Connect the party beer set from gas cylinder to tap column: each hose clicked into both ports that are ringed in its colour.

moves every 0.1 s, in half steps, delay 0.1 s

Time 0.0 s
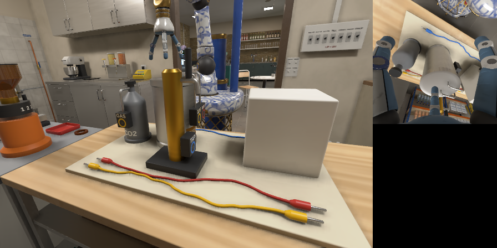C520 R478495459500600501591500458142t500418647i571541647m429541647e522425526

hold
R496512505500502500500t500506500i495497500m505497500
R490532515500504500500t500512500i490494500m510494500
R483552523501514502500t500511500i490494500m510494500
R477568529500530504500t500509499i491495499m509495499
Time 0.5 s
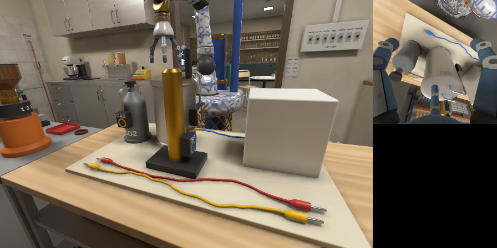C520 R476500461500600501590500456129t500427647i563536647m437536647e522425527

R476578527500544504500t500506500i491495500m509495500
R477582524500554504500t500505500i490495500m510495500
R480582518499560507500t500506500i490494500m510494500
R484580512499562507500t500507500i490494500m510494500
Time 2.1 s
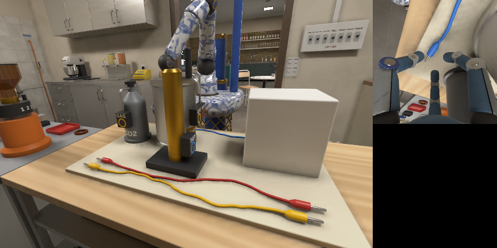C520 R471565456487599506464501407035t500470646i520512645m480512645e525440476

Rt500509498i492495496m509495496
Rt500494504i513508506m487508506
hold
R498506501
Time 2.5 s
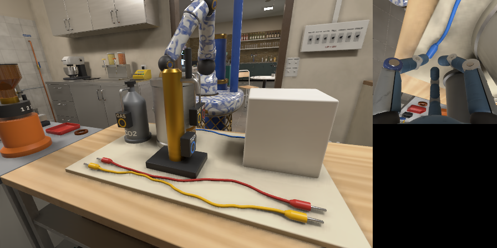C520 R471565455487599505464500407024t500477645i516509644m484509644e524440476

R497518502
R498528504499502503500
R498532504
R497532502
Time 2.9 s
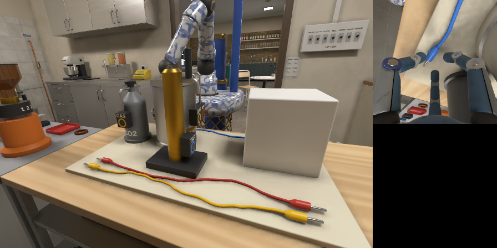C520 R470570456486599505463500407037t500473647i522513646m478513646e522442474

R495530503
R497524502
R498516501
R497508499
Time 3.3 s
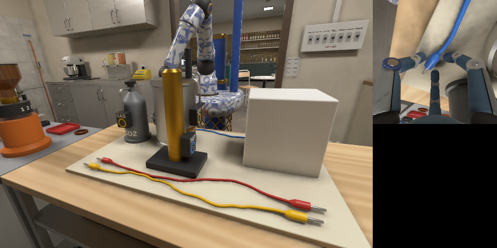C520 R469576456486599505463500407037t500473647i522513646m478513646e518445470

R498506501
hold
Ri501501502
Rt500501500i502502502
Rt500506500i497499502m505497500
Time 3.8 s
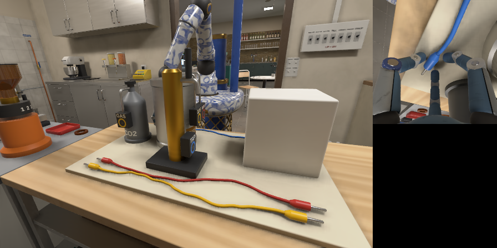C520 R469576456487599504463499407036t500473647i522512645m478513646e517445470

Rt500512500i492496501m510494500
Rt500512500i491495501m510494500
Rt500503500i490495501m504497500
Rt500502498i496498498m503497497
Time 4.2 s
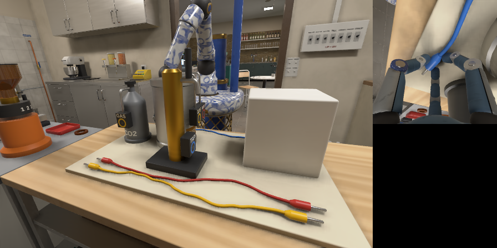C520 R470576456487599504463499407023t500482648i519511647m484511648e517445471

Rt500507496i493496496m508494495
Rt500512494i489494493m512492493
Rm510492494
Ri491493495
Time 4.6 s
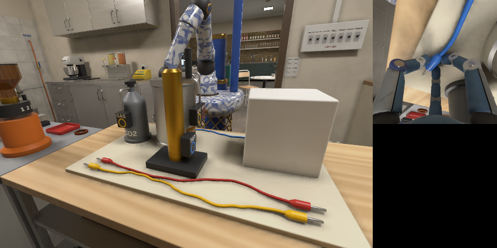C520 R469576456487599504463499407019t500483646i516510645m488510645e517446470

Rt500510496m506491496
Ri493492496m505491496
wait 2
Rm504490496
hold
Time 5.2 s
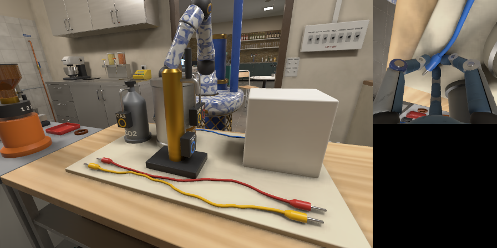C520 R469576456486599505463499407018t500483646i516510645m489510645e518446470

hold
hold
Rt500510495i494491496
R498500501
R498496501
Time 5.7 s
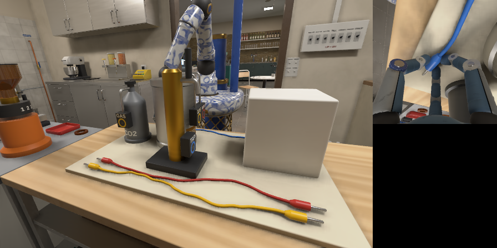C520 R469576456486599505463499407018t500482646i516510645m488510645e518446470

R498490501t500511495m503490497
R501484502t500509497i499495499m499493500
R500484500
R500492500t500511495
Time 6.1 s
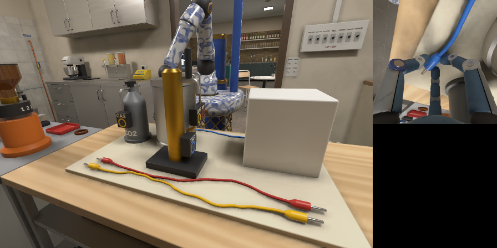C520 R469574456486599505463499407019t500481647i516509645m487508645e519445471

Rm500494498
hold
hold
R500498500t500515492i494490495m506490495
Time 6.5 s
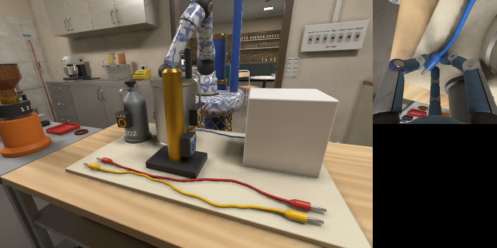C520 R469574456486599505463499407019t500481647i516509645m487509645e519444472

R500494500t500518491i491488493m509488493
R500490500
R500486500t500518491
R498478501i492488494m508488494e514492508
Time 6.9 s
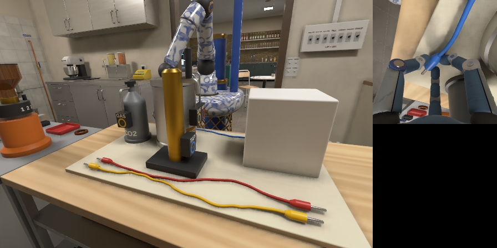C520 R469572456486599505463500407018t500482646i515509644m488508645e520444472

R497466502e517486513
R492452509e516478528
R483438519t500519490m507488494e514472541
R471428530t500520489i491487493m508487493
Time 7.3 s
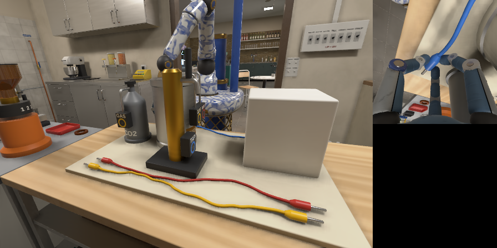C520 R468563458486599505463499407018t500482646i515509644m488508645e523440476

R460424539t500522488i489485492m511486492
R456422543502500499500t500524486i487484490m513485490
R460420543i486484489m514484489
R467414539t500523487
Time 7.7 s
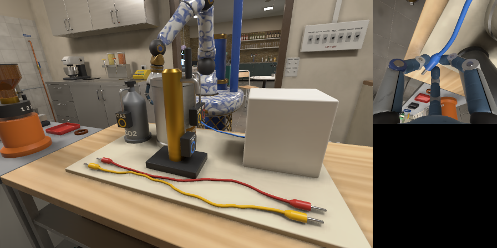C520 R460546466487599504463499407017t500482646i515508644m488508645e523433489

R474406535502498499500m513484490
R481404531
R484406525
R488412520
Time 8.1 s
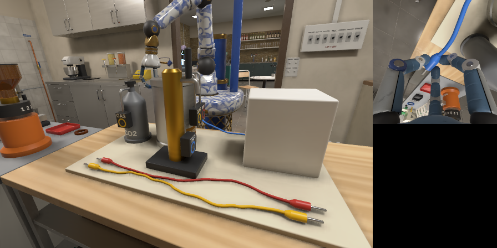C520 R454526473487599504464500407017t500482646i515508644m489508645e523427506

R492422518i487483489m511484490
R493438513
R496454509
R498472504
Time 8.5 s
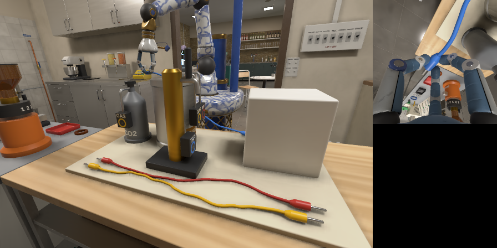C520 R452510477487599505465500407017t500482646i515508644m489508645e521425521

hold
Ri488483490m510483491
hold
hold
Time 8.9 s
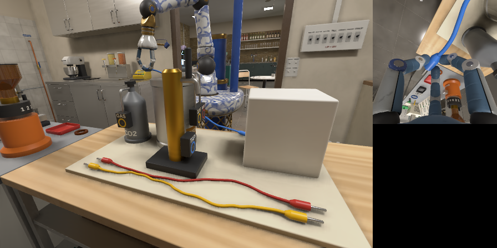C520 R452508477487599505464500407017t500482646i515508644m489508645e521425524

hold
hold
B501506500
Rt500524486m509483491 B503516500
B506528500
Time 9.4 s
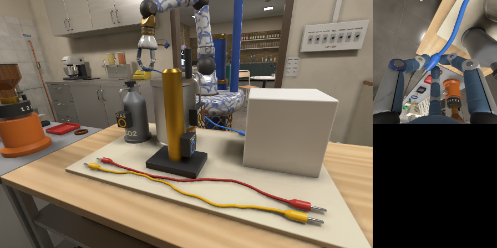C520 R452508477487599505464500407017t500481646i515508644m489508645e522425523

B508538500
B509545500
Rt500519490i494488494m503487495 B510550501
Rt500518491i495488495m503488496 B511553501
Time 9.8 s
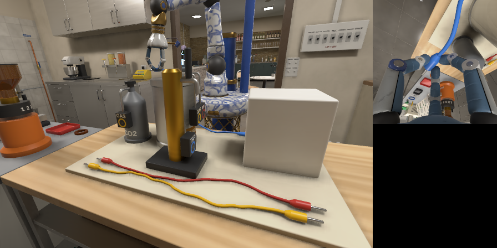C520 R468508466487599505464500407017t500481646i515508644m489508645e535425513

B511554500
Rt500521489 B510552500
B509547500
B508539500
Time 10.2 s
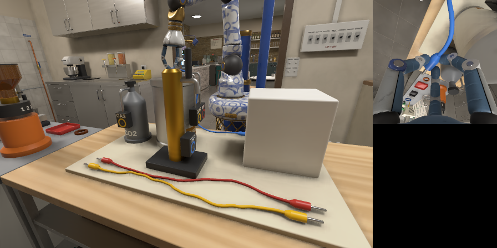C520 R488508451487599505465500406017t500481646i515508645m488508645e554425499

B507531500
B505521500
B502510500
hold
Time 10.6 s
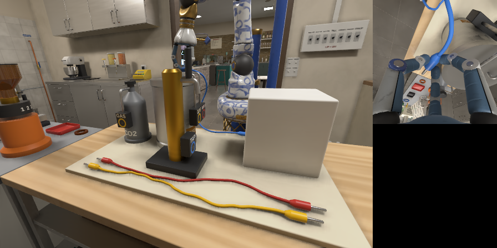C520 R498508444487599505465500406017t500481646i515508645m488508645e566425490

hold
hold
hold
R521500493
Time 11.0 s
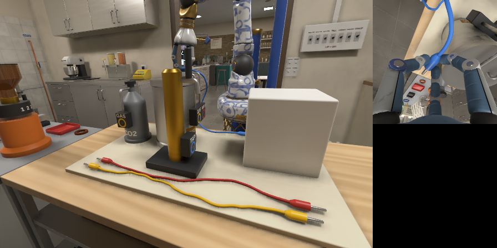C520 R497508444487599505465500406017t500481646i515508645m488508645e566425490

R543504483
R566506474
R582506465502500499500
R592510460503500498500t500522488i493487494m505486495
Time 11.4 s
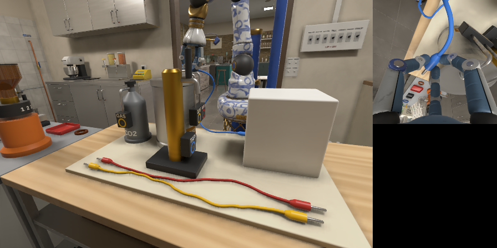C520 R508509440486599505465500406017t500481646i515508645m488508645e565425497

R595516453505500497500t500524486i490486492m507485493
R590524444507500496500t500525485i488485491m509484491
R583534435507498496500i487484490m510483490
R562546423507498496500
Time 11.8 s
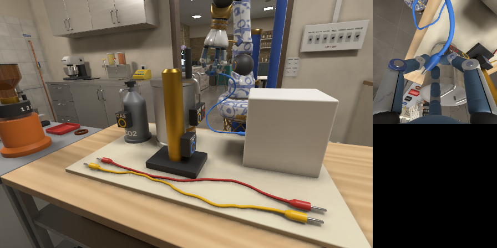C520 R528513429487599510465505406017t500482646i515508644m489508645e567425494

R541554415507500496500
R516554406507500496500
R493550403505498497500
R474542402506498499500e521554366
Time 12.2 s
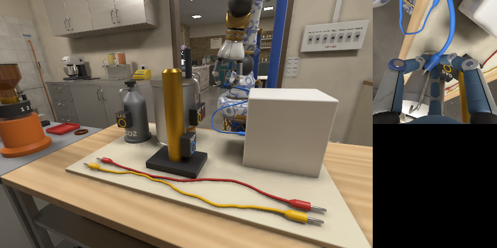C520 R535524410489598517465512407017t500482646i515508644m489508645e575427469

R463536402506498499500i488484490m509482491
R459534404505498497500
R462530411505498497500
R470526423504498500500
